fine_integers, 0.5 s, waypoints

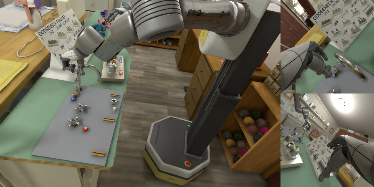R 698 -209 1031, 27 55 -79, 35 70 62, 104, tips 9 -10 133, 25 112 135, 6 113 135, -11 113 131. L 668 355 990, 0 0 -100, -99 17 0, 8, tips 17 -33 122, 18 -69 123, 7 -47 80, -11 -43 71. Base. Camera 266 935 1479, 11 -75 -66, -96 -25 12
69816,-20903,103140,6498,27631,9526,10370,875,-1002,13306,2487,11229,13490,649,11273,13533,-1137,11316,13132,66818,35456,98961,-20279,23969,-76,846,1683,-3314,12190,1824,-6896,12312,683,-4664,7971,-1079,-4343,7140,0,0,0

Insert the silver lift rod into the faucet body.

69831,-20909,103126,6501,27632,9532,10370,876,-993,13308,2491,11222,13493,654,11266,13535,-1140,11305,13136,66785,35101,94111,-20416,23925,46,844,1673,-3351,12191,1806,-6903,12339,703,-4681,8013,-1051,-4344,7141,21,-74,2
